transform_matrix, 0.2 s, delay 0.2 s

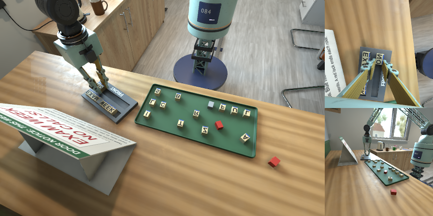R 811 -346 45, 0 0 -100, -94 33 0, 27. Camera 1179 107 592, -51 -23 -83, -33 94 -5
matrix: -0.332 -0.943 -0.002 0.811 -0.943 0.332 -0.002 -0.346 0.003 0.002 -1.000 0.045; gripper: 0.027

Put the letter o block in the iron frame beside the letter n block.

matrix: -0.333 -0.943 -0.001 0.811 -0.943 0.333 -0.003 -0.348 0.003 0.000 -1.000 0.045; gripper: 0.017
